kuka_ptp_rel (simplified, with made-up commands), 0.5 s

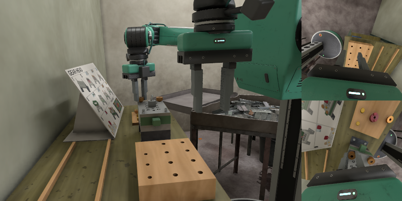R joints 97 28 -97 105 -85 85 -40, 538 -69 974, 0 0 -100, -90 -44 0, 23. L joints 108 69 -97 124 -79 95 -39, 456 329 1044, -1 0 -100, 100 -7 -1, 39. Torso joints 612. Camera 617 655 1141, -15 -96 -24, -99 17 -4

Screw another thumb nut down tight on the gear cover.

R: PTP_REL {A1 1.58, A2 -0.08, A3 -1.86, A4 -0.07, A5 1.19, A6 -1.56, A7 62.26}
R: GRIP(0.0)
L: PTP_REL {A1 0.06, A2 -0.09, A3 0.05, A4 -0.14, A5 0.11, A6 0.10, A7 -0.04}
SET_torso({t1 -1.1})
